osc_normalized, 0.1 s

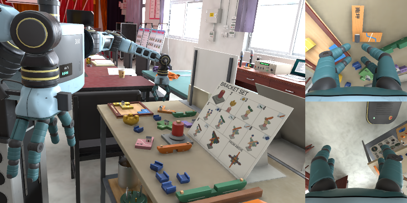R 269 -390 257, 0 0 -100, 0 100 0, 112, tips 19 -66 131, 19 66 131, -19 66 131, -19 -66 131. L 332 647 92, -1 -1 -100, 100 1 -1, 24, tips 19 20 131, 19 -20 131, -19 -19 131, -19 20 131. Base. Camera 535 -786 503, -16 94 -29, 98 19 6

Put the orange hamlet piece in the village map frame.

[0.000, 0.000, 0.000, 0.000, 0.000, 0.000, -1.00, 0.000, 0.000, 0.000, 0.000, 0.000, 0.000, 0.000, 0.000, 0.000, 0.000, 0.000, 0.000, 0.000, -0.002, -0.017, 0.000, 0.000, 0.000, 0.57, 0.000, 0.000, 0.000, 0.000, 0.000, 0.000, 0.000, 0.000, 0.000, 0.000, 0.000, 0.000, 0.000, 0.000, 0.000]
